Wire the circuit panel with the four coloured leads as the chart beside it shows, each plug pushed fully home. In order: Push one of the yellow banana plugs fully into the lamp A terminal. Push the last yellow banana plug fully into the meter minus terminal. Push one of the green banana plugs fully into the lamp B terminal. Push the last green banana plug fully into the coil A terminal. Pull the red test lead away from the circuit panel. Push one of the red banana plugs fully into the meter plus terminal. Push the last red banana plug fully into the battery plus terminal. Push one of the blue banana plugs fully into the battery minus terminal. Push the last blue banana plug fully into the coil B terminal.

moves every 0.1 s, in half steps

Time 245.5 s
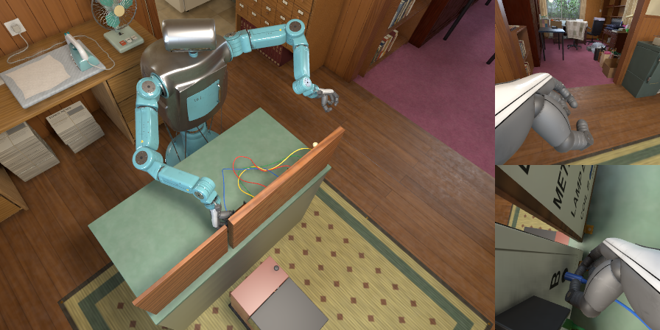C559 R501799356587549492453577456001t518535606i518557608m506545563e411767410 L617785504553571453433501426015t517474607i517432608m506457575e564732576

R513498488503504505500
R512498490503504503500
R512498490
R512498490500502500500
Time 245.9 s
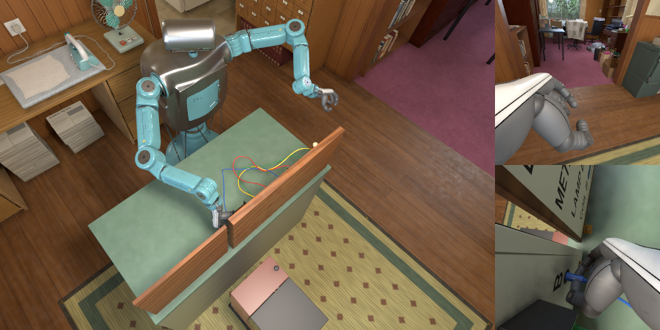C559 R502799355586551491450577459000t516536605i518557608m506545563e414766410 L617784504553571453433501426015t517474607i517432608m506457575e564732576

hold
hold
R505500497
R497500503
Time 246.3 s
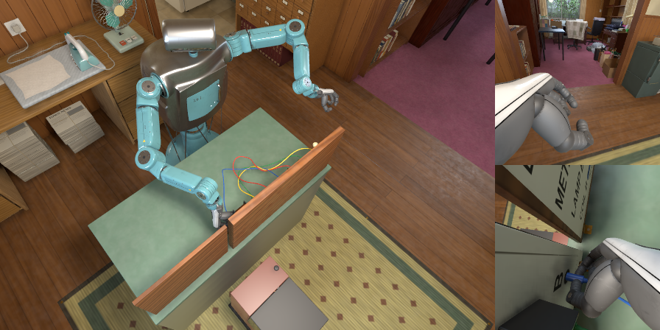C559 R502799355586551490450577459000t517536605i518557608m506545563e414766410 L617785504552571453433501426015t517474607i517432608m506457575e564732576

R497500503
hold
Rt502515492i504485490
Rt501511494i503488493m500501499
Rt501507497i502492496
Rt500502499i500497499m500500499
